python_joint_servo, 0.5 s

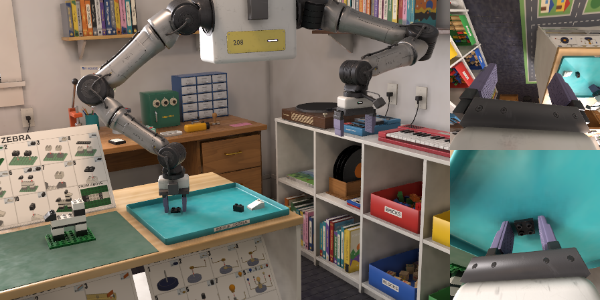R joints -12 57 -51 110 25 -58 71, 175 -330 798, 0 0 -100, 28 96 0, 46. L joints 67 48 -95 121 65 -80 76, 393 192 1039, 0 0 -100, 0 -100 0, 94. Torso joints 537. Base. Camera 1779 -664 1379, -93 29 -24, 31 95 -4
right.servo_j([-0.207, 0.988, -0.891, 1.919, 0.432, -1.008, 1.231])
right.gripper.move(0.046)
left.servo_j([1.162, 0.843, -1.655, 2.118, 1.130, -1.389, 1.327])
left.gripper.move(0.094)
torso.move(0.537)
base.move(0.000, 0.000, 0.000)

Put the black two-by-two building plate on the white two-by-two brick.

right.servo_j([-0.207, 0.987, -0.891, 1.918, 0.432, -1.007, 1.231])
right.gripper.move(0.004)
